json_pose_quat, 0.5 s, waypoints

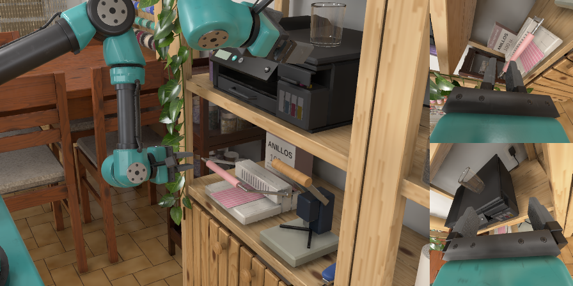R 637 -220 603, 97 7 -25, -5 -90 -44, 94. L 622 147 214, 100 -3 -9, -9 -27 -96, 22. Camera 37 -908 763, 50 78 -38, 84 -54 0
{"right": {"position": [0.637, -0.220, 0.603], "rotation": [0.164, -0.773, 0.157, -0.592], "gripper": 0.094}, "left": {"position": [0.622, 0.147, 0.214], "rotation": [0.400, -0.582, 0.453, -0.545], "gripper": 0.022}}

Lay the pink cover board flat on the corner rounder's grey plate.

{"left": {"position": [0.680, 0.158, 0.071], "rotation": [0.497, -0.499, 0.503, -0.501]}}
